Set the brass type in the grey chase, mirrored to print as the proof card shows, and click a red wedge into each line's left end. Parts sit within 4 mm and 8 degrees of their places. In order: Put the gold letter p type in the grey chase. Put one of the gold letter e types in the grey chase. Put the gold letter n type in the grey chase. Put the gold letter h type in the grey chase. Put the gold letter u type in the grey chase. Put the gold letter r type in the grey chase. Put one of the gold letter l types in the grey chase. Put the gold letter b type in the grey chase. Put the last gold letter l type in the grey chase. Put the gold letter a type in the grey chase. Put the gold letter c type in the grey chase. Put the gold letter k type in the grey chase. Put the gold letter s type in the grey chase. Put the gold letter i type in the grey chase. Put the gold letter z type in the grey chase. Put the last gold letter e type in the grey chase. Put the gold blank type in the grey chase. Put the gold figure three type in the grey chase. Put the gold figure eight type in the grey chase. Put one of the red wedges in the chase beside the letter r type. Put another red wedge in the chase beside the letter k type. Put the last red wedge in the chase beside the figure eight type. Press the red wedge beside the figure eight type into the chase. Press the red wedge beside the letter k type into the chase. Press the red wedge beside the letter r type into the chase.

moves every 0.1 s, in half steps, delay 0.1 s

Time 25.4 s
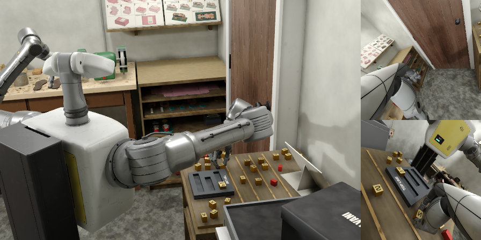C524 R528702593500600500415500447007t516533634i517566635m507547578r489544569e549631528 L365627650500600500437500422104t509510633i525388635m506387635r489387631e299638594

R500494498t501519493m500500496r500500497
R500474498t501520493i503481493m500500497r500500497
R499452492t501519494m500500497r500500497
R497444474502506498500t501519494m500500497r500501497e519454472
R495448452503516493500t501520494m500500497r500501497e536448442
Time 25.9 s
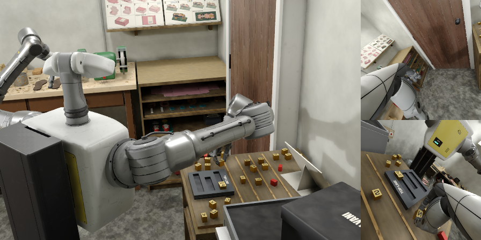C524 R528693590502600501414502450007t516534633i517566635m507547573r489544565e552625525 L365627651500600500437500422104t509510633i525388635m506387635r489387631e299638594

R493464420504528489500t501520494m500500497r500501497
R490480396506538487500t501519494m500500497r500501497
R487494388506540487500t501519493m500500497
R486506395506538489500t501519493m500501497r500501498
R489514421502530491500t501519493r500501499
